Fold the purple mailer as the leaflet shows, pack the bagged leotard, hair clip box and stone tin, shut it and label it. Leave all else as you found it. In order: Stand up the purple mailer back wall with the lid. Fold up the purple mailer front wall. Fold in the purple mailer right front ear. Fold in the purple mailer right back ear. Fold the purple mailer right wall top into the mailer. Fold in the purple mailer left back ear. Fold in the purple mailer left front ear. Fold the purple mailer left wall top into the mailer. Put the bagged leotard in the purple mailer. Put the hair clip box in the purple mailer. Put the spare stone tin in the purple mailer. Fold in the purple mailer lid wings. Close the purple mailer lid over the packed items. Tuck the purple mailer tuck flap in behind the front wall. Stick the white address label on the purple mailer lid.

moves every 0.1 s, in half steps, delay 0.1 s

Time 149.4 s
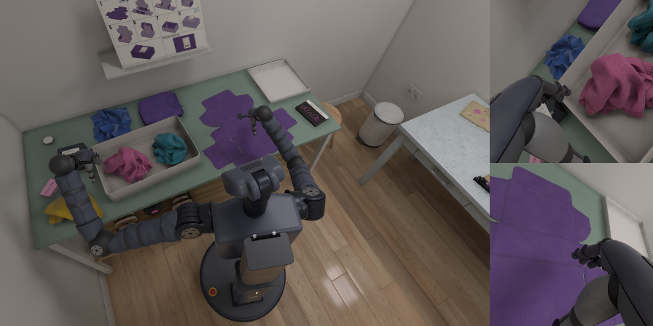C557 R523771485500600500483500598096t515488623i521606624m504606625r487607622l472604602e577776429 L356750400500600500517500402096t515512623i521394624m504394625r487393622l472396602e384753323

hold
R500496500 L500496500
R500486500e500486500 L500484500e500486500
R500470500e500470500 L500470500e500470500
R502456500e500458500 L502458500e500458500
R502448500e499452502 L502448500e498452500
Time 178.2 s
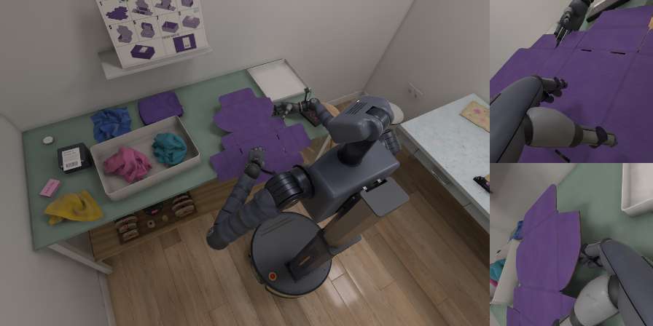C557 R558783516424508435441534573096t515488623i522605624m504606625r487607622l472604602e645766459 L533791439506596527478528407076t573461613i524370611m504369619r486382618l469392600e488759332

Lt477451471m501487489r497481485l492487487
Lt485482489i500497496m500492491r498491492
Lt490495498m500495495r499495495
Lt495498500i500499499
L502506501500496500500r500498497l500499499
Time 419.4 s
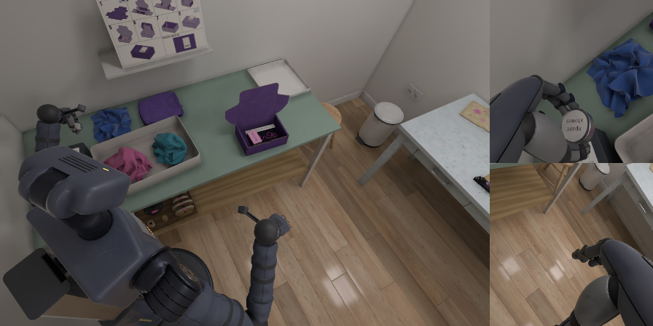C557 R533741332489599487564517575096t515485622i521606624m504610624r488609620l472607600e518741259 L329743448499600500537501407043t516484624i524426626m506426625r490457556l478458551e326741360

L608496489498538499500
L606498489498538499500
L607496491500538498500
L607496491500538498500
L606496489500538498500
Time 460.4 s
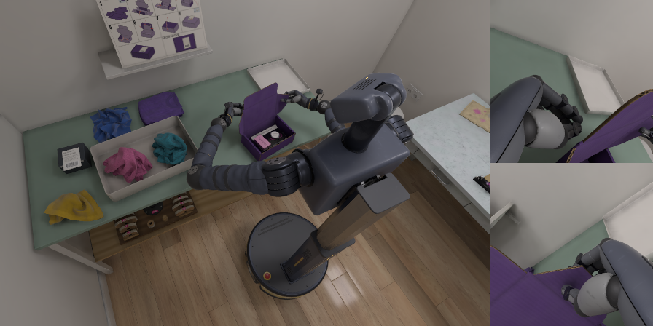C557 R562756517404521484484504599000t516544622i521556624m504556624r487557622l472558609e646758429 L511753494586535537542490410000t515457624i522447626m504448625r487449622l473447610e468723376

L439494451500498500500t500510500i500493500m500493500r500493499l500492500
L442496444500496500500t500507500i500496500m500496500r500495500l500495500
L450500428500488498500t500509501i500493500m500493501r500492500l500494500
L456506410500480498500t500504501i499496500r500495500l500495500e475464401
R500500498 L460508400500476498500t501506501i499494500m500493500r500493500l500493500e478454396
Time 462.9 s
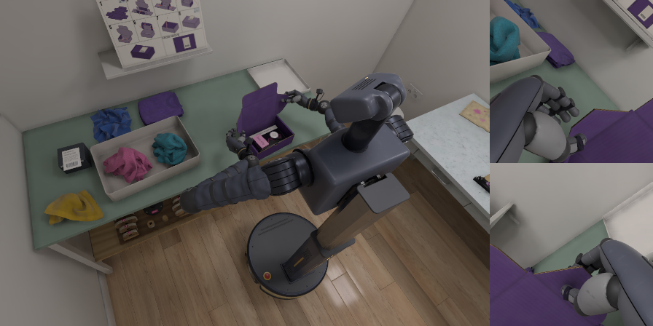C557 R562756517404521484485504599000t516543622i521556624m505556624r487555622l472557610e646757429 L505755459524528593597492477024t515473625i521434626m504434626r487434621l473431610e466724352

Le537544456
Le541544457
Le548546458
Le554546460
Le561546461
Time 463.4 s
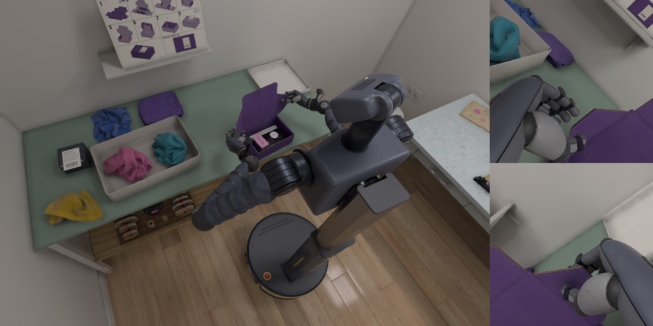C557 R562756517404521484485504599000t516543622i521556624m505556624r487555622l472557610e646757429 L505754459524528593597492477024t515473625i521434626m504434626r487434621l473431610e478736340

Le567548464
Le574548466
Le579546471
Le585542476
Le590538481
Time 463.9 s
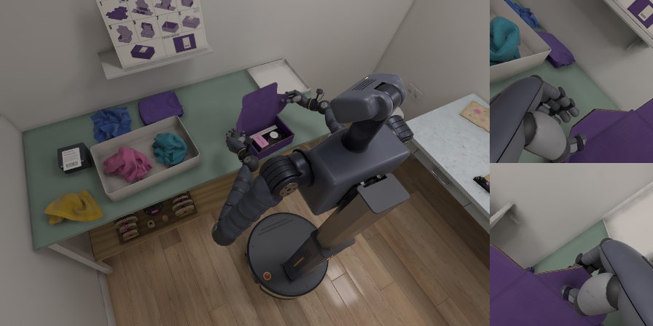C557 R562756517404521484485504599000t516543622i521556624m505556624r487555622l472557610e646758429 L505755459524528593597492477024t515473625i521434626m504434626r487434621l473431610e498749332

Le591534487
Le591532493
Le590528499
Le589522504
Le584516509
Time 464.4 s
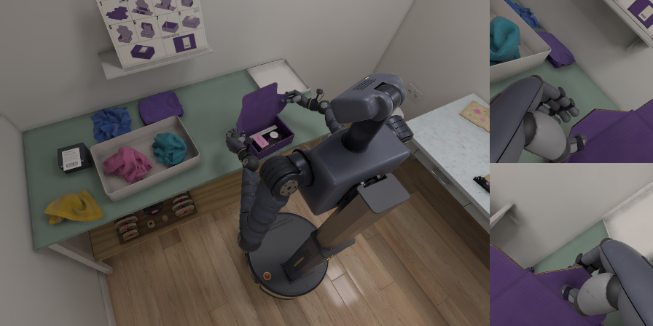C557 R562756517404521484485504599000t516543622i521556624m505556624r487555622l472557610e646758429 L505755459524528593597492477024t515473625i521434626m504434626r487434621l473431610e522756330

hold
Le521502503
hold
hold
L484498512498504499500i500499500m500499500r500499500e451498510
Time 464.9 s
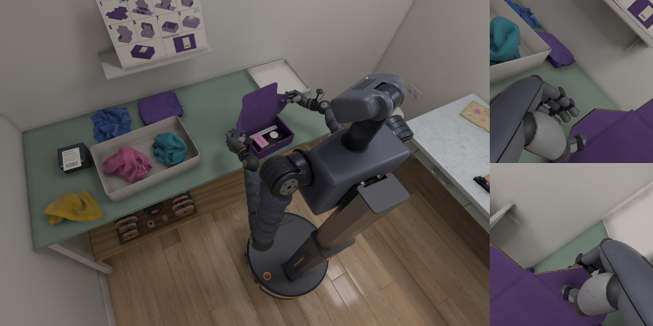C557 R562756517404521484485504599000t516543622i521556624m505556624r487555622l472557610e646757429 L505755459524528593597492477024t515473625i521434626m504434626r487434621l473431610e529757331

L472498529498506499500t500502500i500497500m500497500r500497500l500498500e415494522
L485502551498498499500e455506552
L512506567498488500500t500499500i500501500m500501500r500501500l500501500e512520577
L528504567498486500500r500502500e527520578
R502500500 L527502553498490500500e514512560
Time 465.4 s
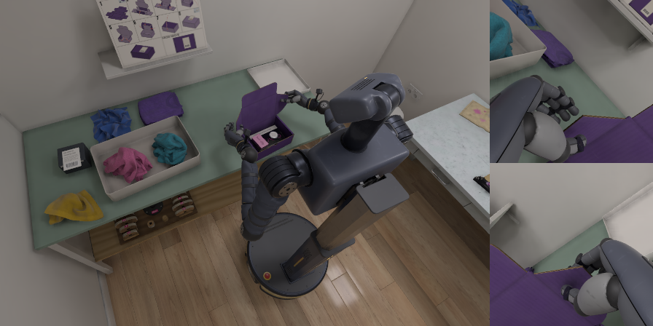C557 R562756517404521484485504599000t516543622i521556624m505556624r487555622l472557610e646757429 L504755472520530593598491482025t515473625i521433626m504433626r487433621l473431610e522760345

R500500500 L515500529e504506534
L502500510
hold
Rt501521490m500496499r501495498l501497499 Lt500499500i500501500m500501500r500502500l500503500
Lt500494499i500503499m500502499
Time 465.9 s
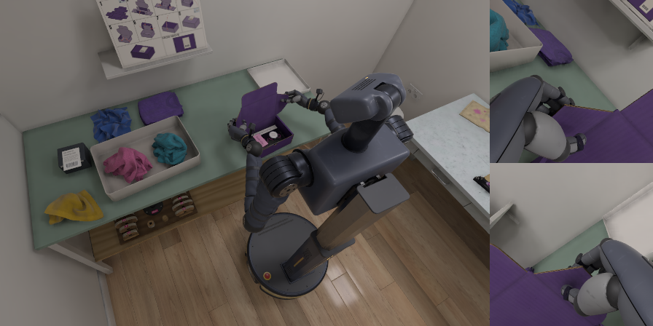C557 R562756517404521484485504599000t516543622i521556624m505556625r487555622l473557610e646758429 L506755476519530594598491484023t515472625i521434626m504434626r487434621l473433610e523761350

Lt500496500i500504500m500504500r500503500l500503500
Lt501494498i500504499m500502499r500503500l500503500
Lt501485496i500508498m500504499
Lt500497500i500502500m500501500
Lt500493498i500504499m500503499r500503500l500503500
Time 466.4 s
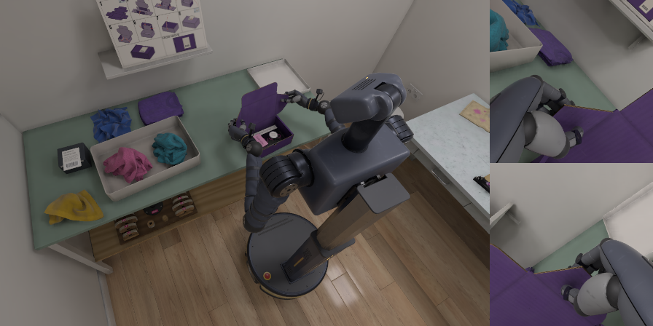C557 R562756517404521484485504599000t516543622i521556624m504556625r487555622l473557609e646758429 L506755476519530594598491484005t516460622i521441624m504439624r487437621l473436610e523761350

Lt499508502i500497501m500500501r500501500l500500499
Lt499505502i500498501m500502501r500502500l500502500
Lt500501500i500500501m500499500
Lt501489497i500506498m500502499
Lt502483494i500510497m500504498
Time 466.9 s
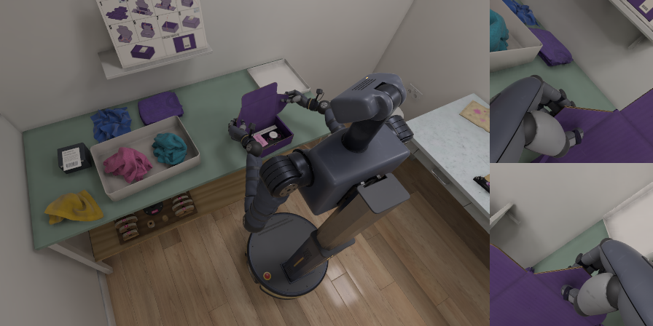C557 R562756517404521484485504599000t516543622i521556624m504556625r487555622l473557609e646758429 L506755476519530594598491484005t515461623i521442625m504440625r487440622l473438610e523761350

Lr500505500l500504500
Lt502484493i499511496m500505498
Lt503480490i499513494m501505498r501504499l500503499
Rm500496498l500498500 Lt503478489i499513494m501505498r501505498l500503499
hold
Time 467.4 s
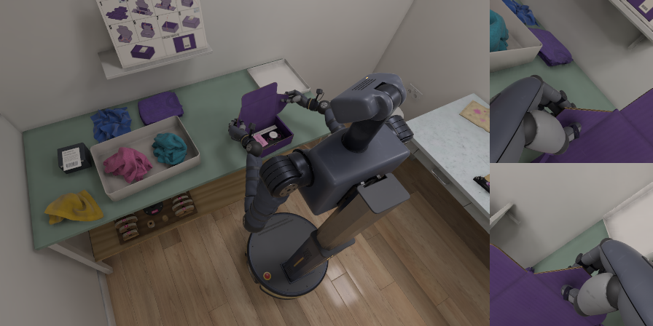C557 R562756517404521484485504599000t516543622i521556624m504556625r487555622l473557610e646758429 L506755476519530593598491483000t516456622i521444624m505443624r488442622l472441609e523761350

Li499513495m500505498r500504498
Ll501502499
hold
hold
L496500507500502500500
L491500514500504500500r501503499l501500500
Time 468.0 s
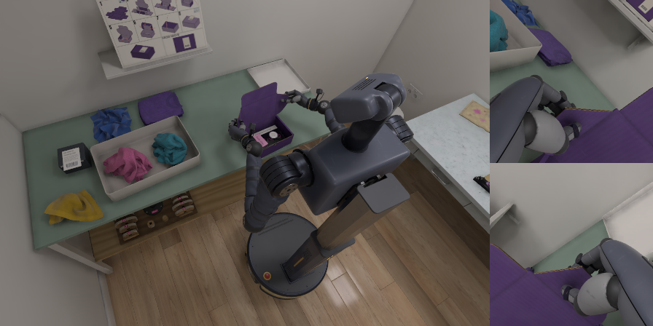C557 R562756517404521484485504599000t516543622i521556624m504556625r487555622l472557610e646758429 L506755476519530594598491483000t516456622i521444624m504443624r487443621l473441609e522760350

L488500519500506500500
L488500519500506500500
L488500519500506500500
L490500519500506500500
L490500519500504500500
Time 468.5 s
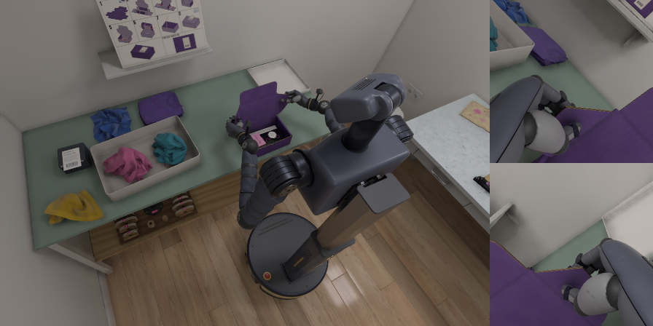C557 R562756517404522484485504599000t516544622i521556624m504556625r487554622l472556610e646758429 L503755481524530592597492478000t516456621i521444625m504443624r488443621l474441609e515759354

L490500519498504500500
L488500519498506500500
L488500517500506500500t503478489i499515493m500506498r500503499l499500500
L492500510
hold
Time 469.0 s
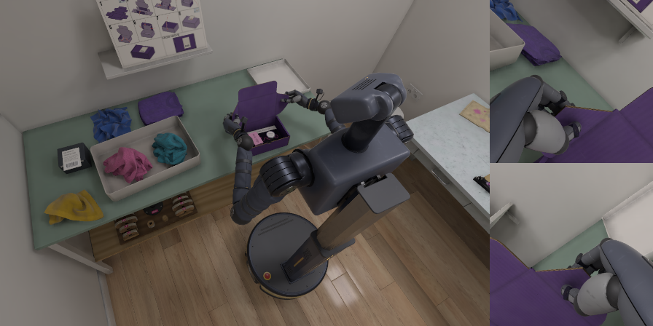C557 R562756517404521484485504599000t516544622i521556624m504556625r487554622l473555610e646758429 L500755486528530591596492473000t516456622i520444624m504443624r488443621l473440609e509758358

hold
hold
L500500502e474490502
Le445478503
Le433470503
